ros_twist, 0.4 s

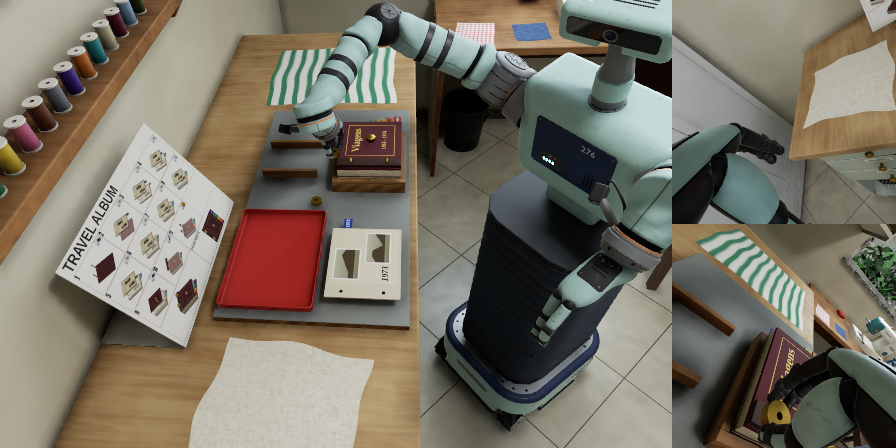R 455 -389 1049, 0 -1 -100, -83 -56 0, 17, tips 11 22 104, 20 51 105, 5 54 105. L 497 260 1205, 0 0 -100, -100 0 0, 81, tips 13 10 103, 18 -89 104, 3 -90 105. Base. Camera 903 391 1798, -32 -58 -75, -82 56 -8

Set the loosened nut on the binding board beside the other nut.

right_twist: {linear: {x: 0.056, y: -0.020, z: -0.003}, angular: {x: 0.01, y: -0.01, z: -1.80}}
right_gripper: {position: 0.002}
right_thumb: {thumb_x: 0.000, thumb_y: 0.000, thumb_z: 0.000}
right_index: {index_x: 0.000, index_y: 0.000, index_z: 0.000}
right_middle: {middle_x: 0.000, middle_y: 0.000, middle_z: 0.000}
left_twist: {linear: {x: 0.000, y: 0.000, z: 0.000}, angular: {x: 0.00, y: 0.00, z: 0.00}}
left_gripper: {position: 0.081}
left_thumb: {thumb_x: 0.000, thumb_y: 0.000, thumb_z: 0.000}
left_index: {index_x: 0.000, index_y: 0.000, index_z: 0.000}
left_middle: {middle_x: 0.000, middle_y: 0.000, middle_z: 0.000}
cmd_vel: {linear: {x: 0.000, y: 0.000}, angular: {z: 0.000}}
